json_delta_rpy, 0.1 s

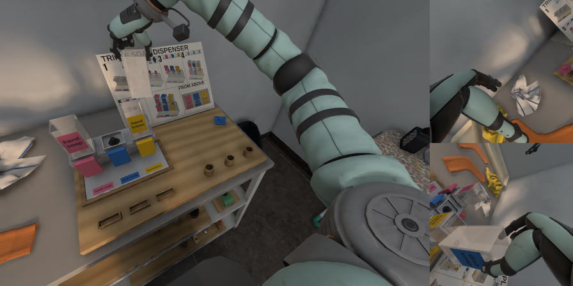R 586 -104 1196, 45 -6 -89, 23 97 5, 31, tips 13 8 105, 13 67 105, 5 38 53. L 499 331 1240, 0 0 -100, -100 0 0, 81, tips 13 10 103, 18 -89 104, 3 -90 105. Base. Head -31 41. Camera 130 -43 1369, 55 -39 -74, -51 -86 7

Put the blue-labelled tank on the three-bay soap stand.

{"right": {"position": {"x": -1.9, "y": 8.3, "z": 1.1}, "rotation": {"roll": 0.5, "pitch": 0.2, "yaw": -5.7}, "grip": 0.20}}
